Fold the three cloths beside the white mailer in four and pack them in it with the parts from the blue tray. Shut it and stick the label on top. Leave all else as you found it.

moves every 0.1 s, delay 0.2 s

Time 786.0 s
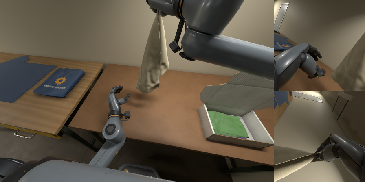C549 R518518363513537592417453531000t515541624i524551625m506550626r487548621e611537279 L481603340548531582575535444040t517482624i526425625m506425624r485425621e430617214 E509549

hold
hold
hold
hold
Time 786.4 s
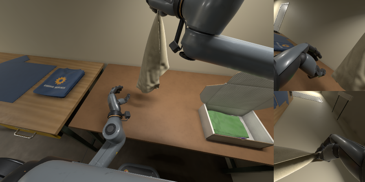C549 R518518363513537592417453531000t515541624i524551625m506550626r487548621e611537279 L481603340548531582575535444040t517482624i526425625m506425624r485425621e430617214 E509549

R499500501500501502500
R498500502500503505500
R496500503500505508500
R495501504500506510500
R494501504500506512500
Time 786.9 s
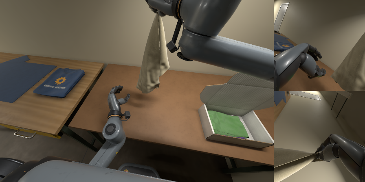C549 R517518364514538591422448534000t515541624i524551625m506550626r487548621e609539281 L481603340548531583575535444040t517482624i526425625m506425624r485425621e430617215 E509549

R495501504500507512500
R495500504500507511500
R495501504500506511500
R495501504500506511500
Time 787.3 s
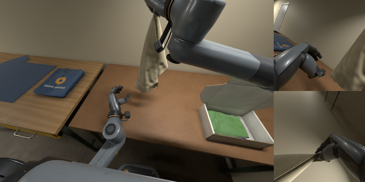C549 R514518366517541589437434542000t515541624i524551625m506550626r487548621e604544287 L481603340547531583575535444040t517482624i526425625m506425624r485425621e430617214 E509549

R495501504501507512500
R495501504501507512500
R494501503500507511500e485503512
R494500503500507511500
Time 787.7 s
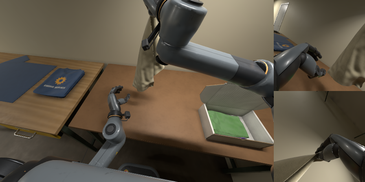C549 R513519367518543588452425546000t515541624i524551625m506550626r487548621e598549292 L481603340547531583575535444040t517482624i526425625m506425624r485425621e430617214 E509549

R494500503500507511500
R495501504500507511500
R495501504500506511500
R496501504501506512500
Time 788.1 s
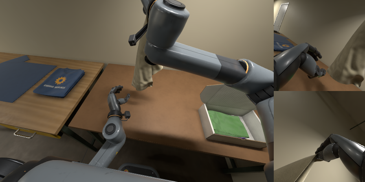C549 R510519369519547586470419551000t516541624i524551625m506550626r487548621e591550297 L481603340547531583575535444040t517482624i526425625m506425624r485425621e431617215 E509549

R496501504501507512500
R495501504500507511500
R494500504500507511500
R494500504500507511500
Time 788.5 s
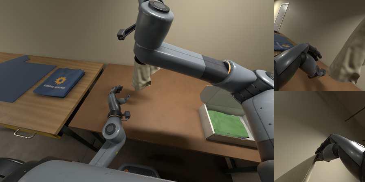C549 R508520370519550585490415552000t516541624i524552625m506550626r487548621e583553300 L481603340547531583575535444040t517482624i526425625m506425624r485425621e430617214 E509549

R495500504500506511500
R497500503500505509500
R498500502501504506500e491498503
R499500501501502503500
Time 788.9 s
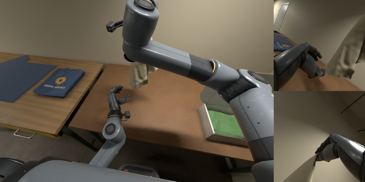C549 R506520372519553583510415552000t516541624i524552625m506550626r487548621e576554303 L481603340547531583575535444040t517482624i526425625m506425624r485425621e431617214 E509549

hold
hold
hold
hold
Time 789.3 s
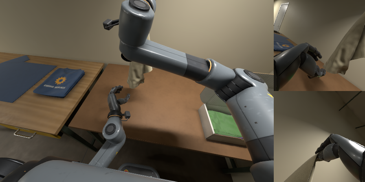C549 R506520372519553583511415551000t516541624i524552625m506550626r487548621e575554303 L481603340548531583575535444040t517482624i526425625m506425624r485425621e430617214 E509549

hold
hold
hold
hold
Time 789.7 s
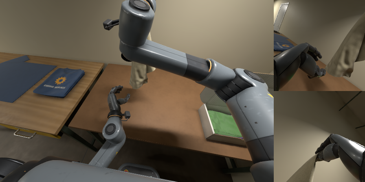C549 R506520372519553583511415551000t516541624i524552625m506550626r487548621e575554303 L481603340548531582575535444040t517482624i526425625m506425624r485425621e430617214 E509549

hold
hold
hold
hold
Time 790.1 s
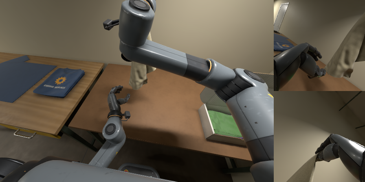C549 R506520372519553583511415551000t516541624i524552625m506550626r487548621e575554303 L481603340548531582575535444040t517482624i526425625m506425624r485425621e430617214 E509549

hold
hold
hold
hold
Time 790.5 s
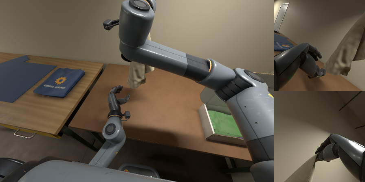C549 R506520372519553583511415551000t516541624i524552625m506550626r487548621e575554303 L481603340548531582575535444040t517482624i526425625m506425624r485425621e430617214 E509549

hold
hold
hold
hold
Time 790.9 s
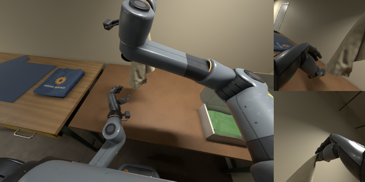C549 R506520372519553583511415551000t516541624i524552625m506550626r487548621e575554303 L481603340548531582575535444040t517482624i526425625m506425624r485425621e430617214 E509549

hold
hold
hold
hold
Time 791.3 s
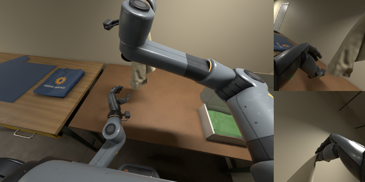C549 R506520372519553583511415551000t516541624i524552625m506550626r487548621e575554303 L481603340548531583575535444040t517482624i526425625m506425624r485425621e430617214 E509549

hold
hold
hold
hold
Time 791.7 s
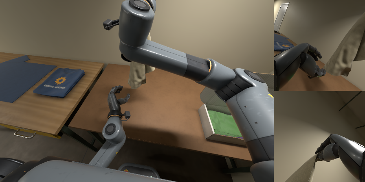C549 R506520372519553583511415551000t516541624i524552625m506550626r487548621e575554303 L481603340548531583575535444040t517482624i526425625m506425624r485425621e430617214 E509549

hold
hold
hold
hold
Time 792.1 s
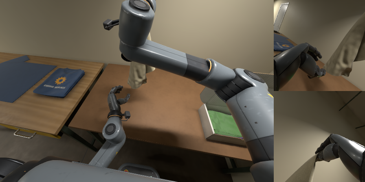C549 R506520372519553583511415551000t516541624i524552625m506550626r487548621e575554303 L481603340548531582575535444040t517482624i526425625m506425624r485425621e430617214 E509549

hold
hold
hold
hold
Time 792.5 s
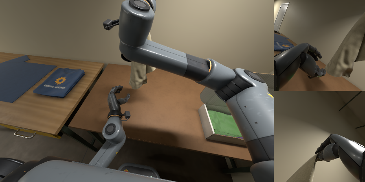C549 R506520372519553583511415551000t516541624i524552625m506550626r487548621e575554303 L481603340548531582575535444040t517482624i526425625m506425624r485424621e430617214 E509549

hold
hold
hold
hold
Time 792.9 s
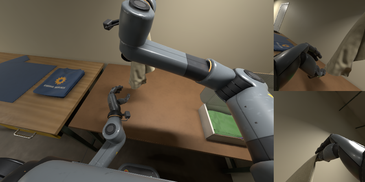C549 R506520372519553583511415551000t516541624i524552625m506550626r487548621e575554303 L481603340548531582575535444040t517482624i526425625m506425624r485425621e430617214 E509549

hold
hold
hold
hold
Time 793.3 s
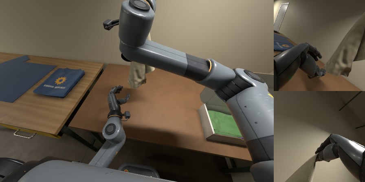C549 R506520372519553583511415551000t516541624i524552625m506550626r487548621e575554303 L481603340548531583575535444040t517482624i526425625m506425624r485425621e430617214 E509549

hold
R500500500499502500500
R500501500499505500500
R501501501499508499500
R501501501499509498500
R501501501499510498500
R501501501499510498500
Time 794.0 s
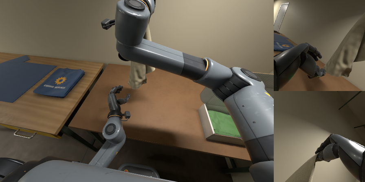C549 R507520373528554580515416552000t516541624i524552625m506550626r487548621e571552304 L481603340547531583575535444040t517482624i526425625m506425624r485425621e430617214 E509549

R502501501499510498500
R502502502498511498500
R502502502498511498500
R501502501499510498500
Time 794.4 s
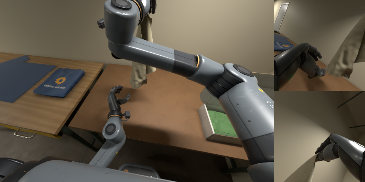C549 R508521373539554575520416550000t516541624i524552625m506550626r487548621e565550306 L481603340547531583575535444040t517482624i526425625m506425624r485425621e430617214 E509549

R501501501499510498500
R502501502499510498500
R502501502499510498500
R502501502499510498500e480509500
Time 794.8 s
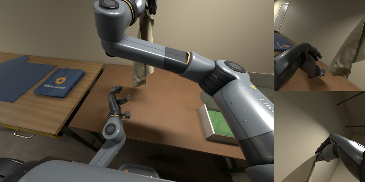C549 R509522373552554566525416549000t516541624i524552625m506550626r487548621e558547306 L481603340547531583575535444040t517482624i526425625m506425624r485425621e430617214 E509549

R502501502498510498500e474519499
R502503502498510498500e474519498
R502502502499508498500e481514497
R502502501500506499500
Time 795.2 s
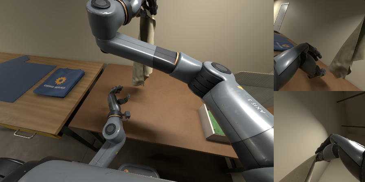C549 R510522374563554556530417546000t516541624i524552625m506550626r487548621e549553306 L481603340547531583575535444040t517482624i526425625m506425624r485425621e430617214 E509549

Re493503499
R501500500500501500500
R500500500
hold
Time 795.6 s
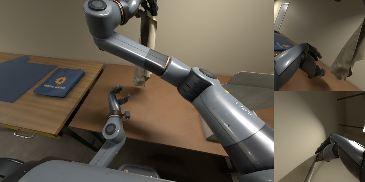C549 R511523374567553551532416544000t516541624i524552625m506550626r487548621e545555305 L481603340548531583575535444040t517482624i526425625m506425624r485424621e430616214 E509549

hold
hold
hold
hold
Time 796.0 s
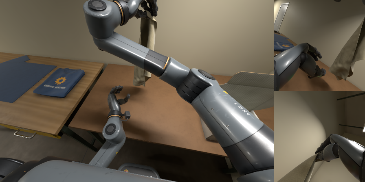C549 R511523374567553551532416545000t516541624i524552625m506550626r487548621e545555305 L481603340548531582575535444040t517482624i526425625m506425624r485425621e430617214 E509549

hold
hold
hold
hold
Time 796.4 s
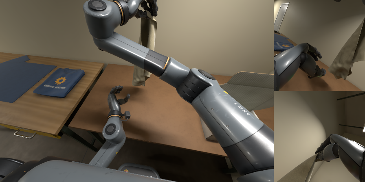C549 R511523374567553551532416545000t516541624i524552625m506550626r487548621e545555305 L481603340548531582575535444040t517482624i526425625m506425624r485425621e430617214 E509549

hold
hold
hold
hold
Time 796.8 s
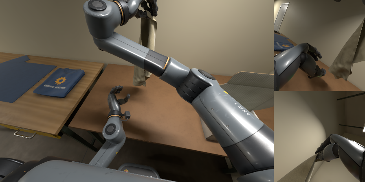C549 R511523374567553551532416545000t516541624i524552625m506550626r487548621e545555305 L481603340548531582575535444040t517482624i526425625m506425624r485425621e430617214 E509549

hold
hold
hold
hold
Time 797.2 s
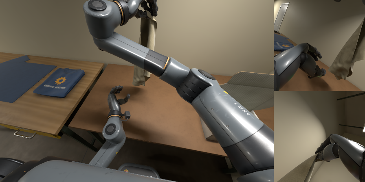C549 R511523374567553551532416545000t516541624i524552625m506550626r487548621e545555305 L481603340548531582575535444040t517482624i526425625m506425624r485425621e430617214 E509549

hold
hold
hold
hold
hold
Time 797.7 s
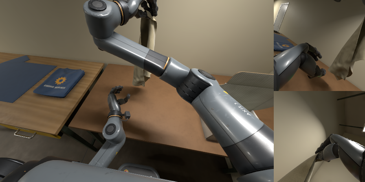C549 R511523374567553551532416545000t516541624i524552625m506550626r487548621e545555305 L481603340548531582575535444040t517482624i526425625m506425624r485425621e430617214 E509549

hold
hold
hold
hold
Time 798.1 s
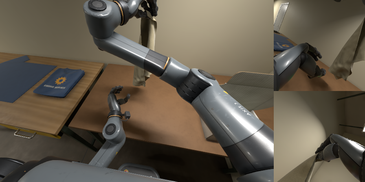C549 R511523374567553551532416545000t516541624i524552625m506550626r487548621e545555305 L481603340548531582575535444040t517482624i526425625m506425624r485425621e430617214 E509549

hold
hold
hold
hold
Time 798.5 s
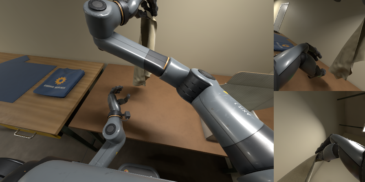C549 R511523374567553551532416545000t516541624i524552625m506550626r487548621e545555305 L481603340548531582575535444040t517482624i526425625m506425624r485425621e430617214 E509549

hold
hold
hold
hold
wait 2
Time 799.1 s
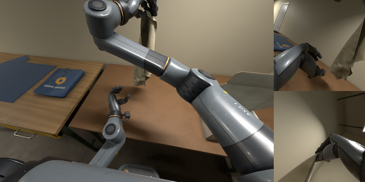C549 R511523374567553551532416545000t516541624i524552625m506550626r487548621e545555305 L481603340548531582575535444040t517482624i526425625m506425624r485425621e430617214 E509549

hold
hold
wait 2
Le482501513
Le465501526
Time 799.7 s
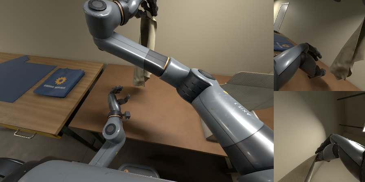C549 R511523374567553551532416545000t516541624i524552625m506550626r487548621e545555305 L481603340548531582575535444040t517482624i526425625m506425624r485425621e430617214 E509549

Le460498533
L500501500499500500500e461494536
Le464491537
Le467489538
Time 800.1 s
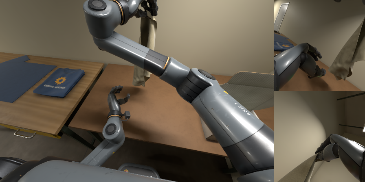C549 R511523374567553551532416545000t516541624i524552625m506550626r487548621e545555305 L481603340548530582575535444040t517482624i526425625m506425624r485424621e415615227 E509549

Le470486539
Le473484540
L500500500e476482540
Le480480539
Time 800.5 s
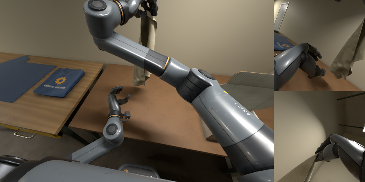C549 R511523374567553551532416545000t516541624i524552625m506550626r487548621e545555305 L481603340547530583575535444040t517482624i526425625m506425624r485425621e401610244 E509549

Le483478539
L501500500e487478538
L504500500499498501500t500505500i501495500m500494500r500495500e498490528
L508499499499495500500t500510500i501490500m500490500r499490500e513508515
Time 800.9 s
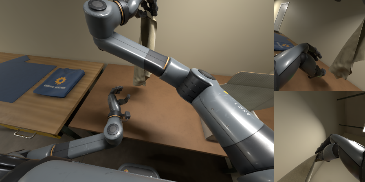C549 R511523374567553551532416545000t516541624i524552625m506550626r487548621e545555305 L481603340547530583575535444040t517482624i526425625m506425624r485425621e394601261 E509549

L515499498498491500500e530525508
L522499498498487500500e545533509
L525498500498485500500e555534506
L525499502497485500500e558529504
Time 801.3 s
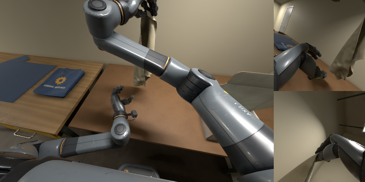C549 R511523374567553551532416545000t516541624i524552625m506550626r487548621e545555305 L487603340536532587582534454059t517491624i527416625m506415624r484415621e406609267 E509549

L523499503497485500500
L521499504497484500500
L520499505497484500500
L520500507498485500500
